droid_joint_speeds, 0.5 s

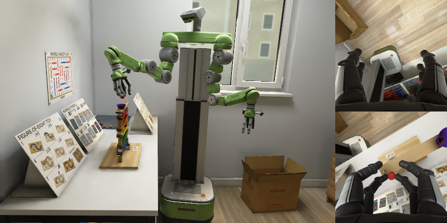R joints 36 21 83 8 89 -157 60, 523 -418 1117, 11 32 -94, 94 -34 0, 36, tips 18 -26 147, 18 25 147, -18 16 149, -18 -15 149. L joints 51 -25 25 113 121 146 -133, 246 397 867, 0 0 -100, 91 -41 0, 126, tips 18 74 147, 18 -74 147, -18 -74 147, -18 74 147. Torso joints 771. Base. Camera 1960 -26 1350, -97 -9 -22, -10 99 4

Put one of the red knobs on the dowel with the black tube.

[0.00, -0.28, 0.23, 0.09, 0.14, -0.15, 0.13, 0.71, 0.000, 0.000, 0.000, 0.000, 0.000, 0.000, 0.000, 0.000, 0.000, 0.000, 0.000, 0.000, 0.00, -0.01, 0.02, 0.00, -0.02, 0.03, -0.02, 0.00, 0.000, 0.000, 0.000, 0.000, 0.000, 0.000, 0.000, 0.000, 0.000, 0.000, 0.000, 0.000, -0.005, 0.000, 0.000, 0.000]
